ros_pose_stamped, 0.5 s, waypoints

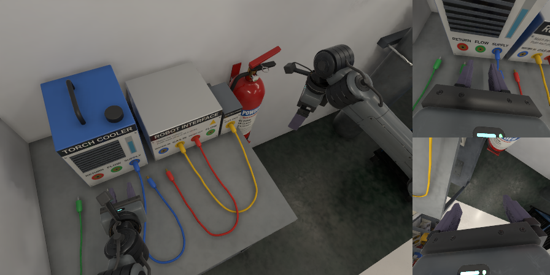R 616 -120 150, 1 3 -100, 59 -81 -2, 94. L 628 448 96, 83 -7 -55, -9 -100 0, 36. Base. Camera 341 380 774, 44 -27 -86, -45 -89 6
right_pose: {position: {x: 0.6158, y: -0.1198, z: 0.1502}, orientation: {x: -0.950, y: -0.312, z: -0.008, w: 0.015}}
right_gripper: {position: 0.0940}
left_pose: {position: {x: 0.6283, y: 0.4480, z: 0.0962}, orientation: {x: 0.880, y: -0.038, z: 0.473, w: 0.020}}
left_gripper: {position: 0.0362}
base: {forward: 0.0000, left: 0.0000, turn_left: 0.000}

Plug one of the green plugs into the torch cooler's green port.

right_pose: {position: {x: 0.6157, y: -0.1200, z: 0.1503}, orientation: {x: -0.950, y: -0.312, z: -0.008, w: 0.015}}
left_pose: {position: {x: 0.5913, y: 0.5103, z: 0.0904}, orientation: {x: 0.875, y: -0.077, z: 0.477, w: 0.042}}
